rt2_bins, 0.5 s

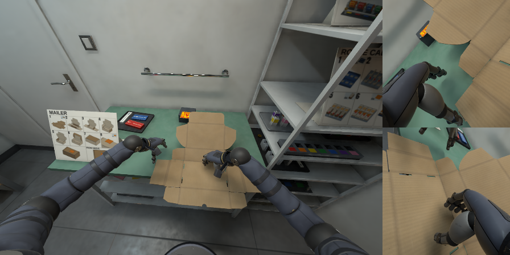R 493 -66 843, 0 -1 -100, 69 73 -1, 62, tips 15 8 125, 21 85 125, 4 85 125, -13 86 122, -28 88 109. L 557 221 855, 4 -2 -100, -95 32 -4, 96, tips 16 12 123, 21 -101 126, 4 -106 125, -13 -107 121, -28 -104 102. Base. Head 5 42. Camera 133 7 1441, 74 6 -67, 9 -100 0

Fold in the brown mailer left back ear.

0 134 128 122 129 127 246 90 128 128 128 128 128 128 128 128 128 128 128 128 128 128 128 131 112 111 135 146 148 0 128 128 128 128 128 128 128 128 128 128 128 128 128 128 128 128 128 128 128 128
